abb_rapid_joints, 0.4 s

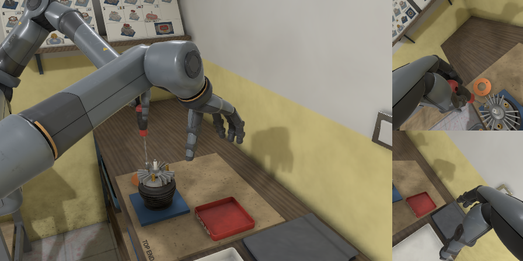R joints 68 111 -45 119 112 -65 13, 515 -334 418, 0 1 -100, 94 35 0, 96, tips 17 -13 122, 29 106 123, 6 107 125, -18 107 121. L joints 137 39 -109 106 122 -99 155, 492 53 350, 0 0 -100, -14 -99 0, 25, tips 17 -27 123, 25 -67 124, 6 -71 125, -14 -42 57. Torso joints 724. Base. Camera 223 -862 738, 40 81 -43, 89 -45 -2
T_ROB_R: MoveAbsJ [68.3,111.5,-44.7,119.3,111.6,-64.5,12.6], vmax, fine, tool0;
T_ROB_R: g_MoveTo 96.0;
T_ROB_R: Set_thumb [16.9,-12.8,121.9];
T_ROB_R: Set_index [29.1,106.0,123.5];
T_ROB_R: Set_middle [5.6,107.1,124.6];
T_ROB_R: Set_ring [-18.0,106.9,121.1];
T_ROB_L: MoveAbsJ [137.0,39.0,-109.3,105.8,121.6,-98.6,155.4], vmax, fine, tool0;
T_ROB_L: g_MoveTo 25.3;
T_ROB_L: Set_thumb [16.9,-26.8,123.0];
T_ROB_L: Set_index [25.3,-66.6,123.8];
T_ROB_L: Set_middle [5.6,-70.5,124.6];
T_ROB_L: Set_ring [-13.5,-42.3,56.9];
Set_torso [724.1];
Set_base [0.0,0.0,0.0];

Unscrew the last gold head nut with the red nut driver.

T_ROB_R: MoveAbsJ [68.5,111.5,-44.5,119.5,111.5,-64.7,12.9], vmax, fine, tool0;
T_ROB_R: Set_thumb [16.8,-12.7,121.9];
T_ROB_R: Set_index [29.1,105.9,123.5];
T_ROB_R: Set_middle [5.6,107.0,124.6];
T_ROB_R: Set_ring [-18.0,106.8,121.1];
T_ROB_L: MoveAbsJ [137.8,45.3,-108.7,115.5,111.2,-92.5,143.4], vmax, fine, tool0;
T_ROB_L: g_MoveTo 27.2;
T_ROB_L: Set_thumb [16.8,-25.3,123.3];
T_ROB_L: Set_index [25.3,-68.1,123.8];
T_ROB_L: Set_middle [5.6,-71.6,124.6];
T_ROB_L: Set_ring [-13.3,-42.0,57.2];
Set_base [0.0,-0.1,0.0];
